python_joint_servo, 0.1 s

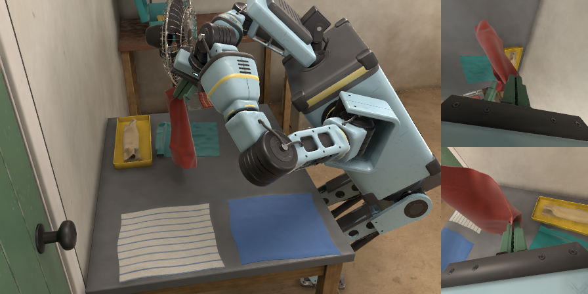R joints 152 24 -96 107 -100 51 -129, 560 49 982, 52 53 -67, 69 -72 -3, 2. L joints 140 48 -60 107 92 -93 153, 544 196 1080, 52 -32 -79, 85 12 51, 2. Torso joints 253. Base. Camera 382 1228 1554, 4 -85 -53, -100 -4 -2
right.servo_j([2.653, 0.418, -1.682, 1.863, -1.748, 0.890, -2.248])
right.gripper.move(0.002)
left.servo_j([2.438, 0.836, -1.039, 1.864, 1.609, -1.625, 2.672])
left.gripper.move(0.002)
torso.move(0.253)
base.move(0.000, 0.000, 0.000)

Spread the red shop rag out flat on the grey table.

right.servo_j([2.660, 0.439, -1.646, 1.819, -1.547, 0.890, -2.496])
right.gripper.move(0.003)
left.servo_j([2.396, 0.911, -1.003, 1.919, 1.674, -1.602, 2.670])
left.gripper.move(0.003)
torso.move(0.254)
